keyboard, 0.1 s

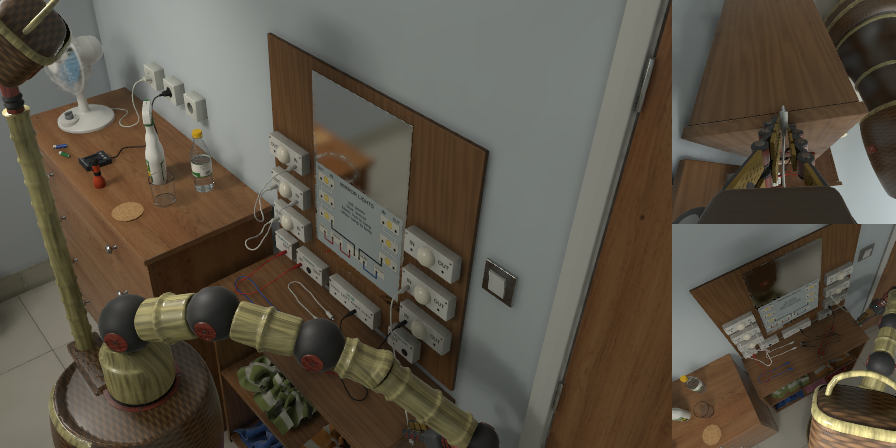R 184 1494 1117, -44 66 60, -84 -6 -54, 10. Base. Camera 1513, 0 60 80, 100 0 0

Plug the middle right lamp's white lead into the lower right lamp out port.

> d1 r10 x10
